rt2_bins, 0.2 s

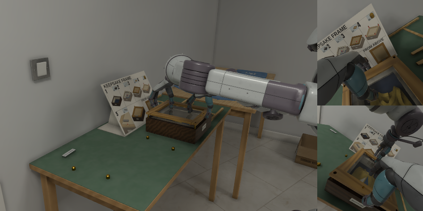R 692 -122 123, 15 1 -99, 99 8 15, 75, tips 21 10 153, 30 105 155, 5 106 154. L 906 -111 122, -14 -2 -99, -99 -7 14, 75, tips 21 -10 153, 30 -106 155, 6 -106 154. Base. Camera 200 1128 637, 48 -81 -34, -85 -52 3

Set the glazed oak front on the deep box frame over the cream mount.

0 128 128 127 128 128 128 127 128 128 128 128 128 128 128 128 128 128 128 127 128 128 128 126 128 128 128 128 128 128 128 128 128 128 128 128
